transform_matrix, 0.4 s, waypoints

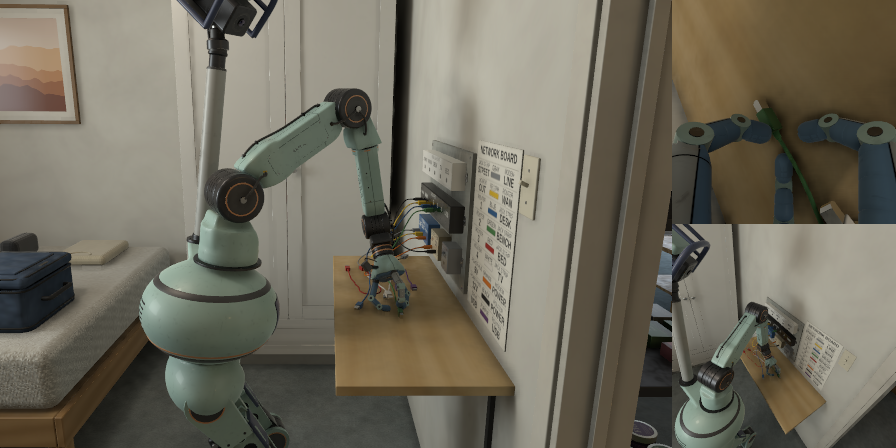R 394 -57 810, 2 -61 -79, -2 79 -61, 30, tips 0 -22 133, 20 11 133, -21 12 133. Base. Camera -144 -1226 1344, 29 93 -23, 96 -30 1
matrix: -1.000 -0.023 0.021 0.394 -0.031 0.791 -0.611 -0.057 -0.003 -0.611 -0.791 0.810; gripper: 0.030; thumb: 0.000 -0.022 0.133; index: 0.020 0.011 0.133; middle: -0.021 0.012 0.133
base: 0.000 0.000 0.000

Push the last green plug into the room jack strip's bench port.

matrix: -1.000 -0.022 0.020 0.394 -0.030 0.787 -0.616 -0.056 -0.003 -0.616 -0.787 0.815; gripper: 0.033; index: 0.020 0.016 0.134; middle: -0.019 0.016 0.134
